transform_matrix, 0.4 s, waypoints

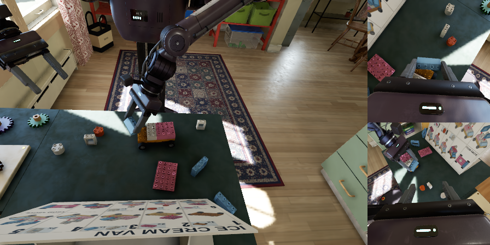R 491 -237 227, 35 62 -70, 87 -50 0, 70. L 503 -33 90, 24 -43 -87, -87 -49 0, 62. Base. Camera 942 61 553, -69 12 -72, 6 99 10
right matrix: 0.352 0.867 0.352 0.491 0.611 -0.498 0.616 -0.237 0.709 -0.002 -0.705 0.227; gripper: 0.070
left matrix: 0.424 -0.872 0.245 0.503 -0.757 -0.489 -0.433 -0.033 0.497 -0.002 -0.868 0.090; gripper: 0.062
base: 0.000 0.000 0.000

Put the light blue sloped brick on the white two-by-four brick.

right matrix: 0.351 0.867 0.352 0.491 0.611 -0.498 0.616 -0.238 0.710 -0.001 -0.705 0.227
left matrix: 0.189 -0.976 0.111 0.503 -0.847 -0.219 -0.484 -0.013 0.496 -0.002 -0.868 0.089; gripper: 0.053
